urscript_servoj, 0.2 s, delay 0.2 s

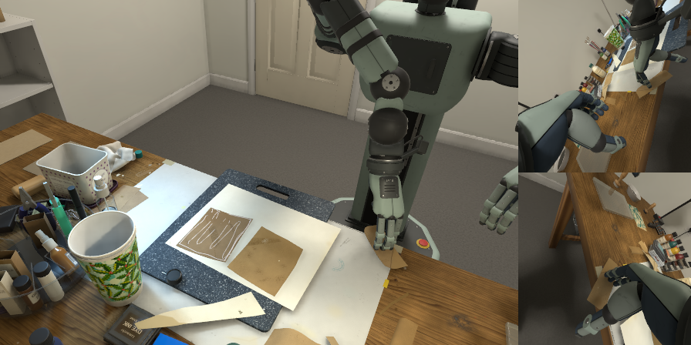R joints 124 -5 48 95 33 -7 -19, 484 62 784, -17 -11 -98, 83 52 -20, 81, tips 12 -10 103, 18 89 104, 4 89 105, -11 90 102. L joints 90 71 111 121 65 6 -70, 489 232 892, 15 -8 -99, -85 50 -17, 52, tips 13 -7 105, 17 -72 105, 3 -72 105, -11 -72 102. Torso joints 585. Camera 1060 101 1307, -69 -39 -60, -49 87 1
servoj([2.1706, -0.0953, 0.8295, 1.6497, 0.5730, -0.1186, -0.3314]) # right
rq_move(0) # right
set_thumb([0.012, -0.010, 0.103]) # right
set_index([0.018, 0.089, 0.104]) # right
set_middle([0.004, 0.089, 0.105]) # right
set_ring([-0.011, 0.090, 0.102]) # right
servoj([1.5785, 1.2319, 1.9351, 2.1144, 1.1295, 0.1040, -1.2137]) # left
rq_move(91) # left
set_thumb([0.013, -0.007, 0.105]) # left
set_index([0.017, -0.072, 0.105]) # left
set_middle([0.003, -0.072, 0.105]) # left
set_ring([-0.011, -0.072, 0.102]) # left
set_torso([0.585])

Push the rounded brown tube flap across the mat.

servoj([1.9569, 0.0327, 1.1281, 1.5922, 0.9048, -0.0048, -0.5353]) # right
set_thumb([0.012, -0.010, 0.104]) # right
set_index([0.018, 0.089, 0.105]) # right
set_middle([0.004, 0.090, 0.105]) # right
servoj([1.5793, 1.2318, 1.9354, 2.1124, 1.1309, 0.1022, -1.2146]) # left
rq_move(92) # left
set_index([0.017, -0.071, 0.105]) # left
set_torso([0.584])
